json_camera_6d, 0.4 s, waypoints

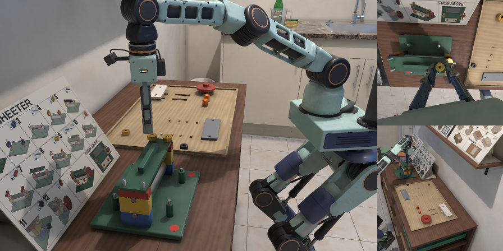R -106 -7 843, 1 90 44, -12 -43 89, 26. Base. Camera 548, -1 -90 -44
{"arm": {"position": [-0.106, -0.007, 0.843], "rotation": [-0.993, 0.059, -0.101, -0.117, -0.433, 0.894], "gripper": 0.026}, "base": [0.000, 0.000, 0.000]}

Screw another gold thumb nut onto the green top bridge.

{"arm": {"position": [-0.106, -0.007, 0.843], "rotation": [-0.993, 0.059, -0.100, -0.116, -0.433, 0.894], "gripper": 0.012}, "base": [0.005, 0.013, 0.000]}
